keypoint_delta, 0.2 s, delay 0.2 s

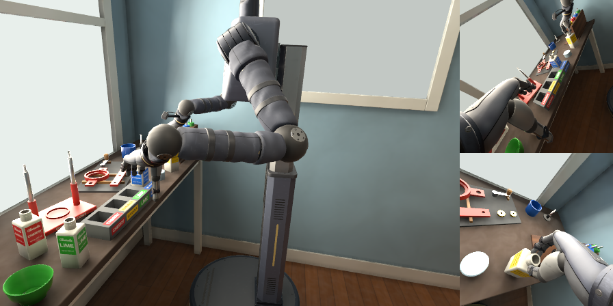R -269 445 1358, 0 100 0, -72 0 70, 25, tips 15 26 125, 24 66 125, 6 66 126, -10 40 66, -22 39 60. L -210 347 713, -16 96 21, 59 26 -76, 96, tips 15 12 123, 21 -106 124, 4 -106 125, -13 -107 122, -28 -104 102. Base. Camera 1362, 1 33 94, 100 -4 0

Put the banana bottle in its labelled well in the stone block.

R500500500486500513513500487t501518495i499492498m500491497r500500497l501501498 L500500500
